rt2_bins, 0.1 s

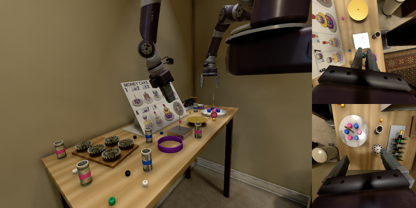R 405 -463 986, -3 24 -97, 99 16 0, 94. L 375 81 991, -14 -41 -90, -95 32 0, 15. Base. Camera 26 567 1097, 65 -73 -21, -76 -65 -7

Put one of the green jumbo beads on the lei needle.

0 128 128 128 128 128 128 0 128 125 130 128 128 128 226 128 128 128
